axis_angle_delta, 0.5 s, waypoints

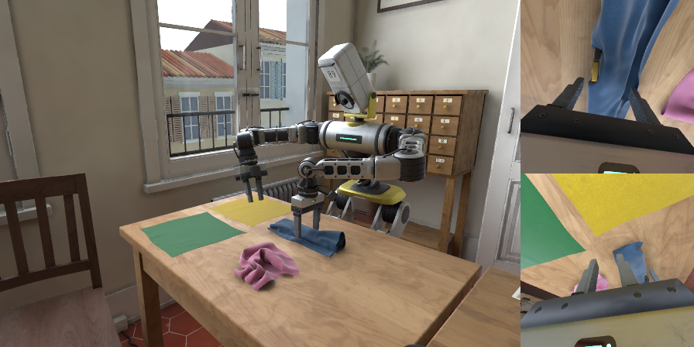R 512 -123 843, 7 33 -94, -98 20 0, 33. L 468 78 770, 0 0 -100, 100 -5 0, 80. Base. Camera 1269 690 1210, -67 -70 -24, -72 69 -1

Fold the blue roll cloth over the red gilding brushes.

left position: 0.0 0.0 4.0; rotation: -0.13 0.91 -0.40 0.1; gripper: 8.2
base: 0.0 0.0 0.0
